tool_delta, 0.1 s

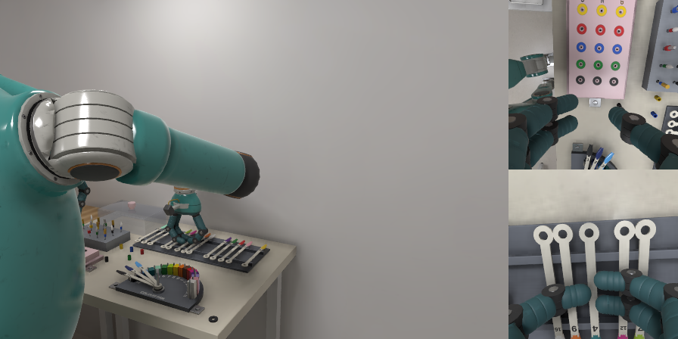R -177 459 1033, 3 100 -3, -91 3 42, 2, tips 0 -11 130, 12 9 131, -12 9 131. L -439 331 915, -1 100 1, 42 0 91, 29, tips 0 24 146, 12 -22 147, -12 -22 147. Base. Camera 474, 0 23 97, 100 -1 0

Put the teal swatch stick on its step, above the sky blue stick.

R500500500500500500498t500504497i500498498m500497499 L500500500t500501499i500500500m500500500
